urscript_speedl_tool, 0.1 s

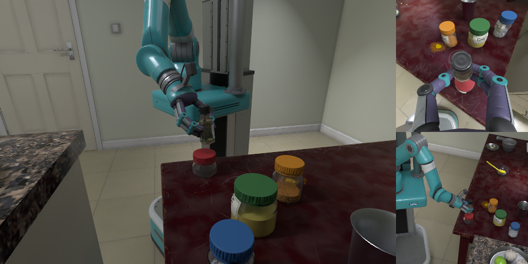R 12 169 470, 54 60 -59, -74 1 -68, 24, tips 0 -19 122, 10 20 123, -10 19 123. Camera 1039, -1 36 93, 100 2 0

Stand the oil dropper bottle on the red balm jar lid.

speedl(in_tool([-0.001, 0.008, 0.010, 0.00, 0.00, 0.00]), a=5)
rq_move(232)
set_thumb([0.000, 0.000, 0.000])
set_index([0.000, 0.000, 0.000])
set_middle([0.000, 0.000, 0.000])
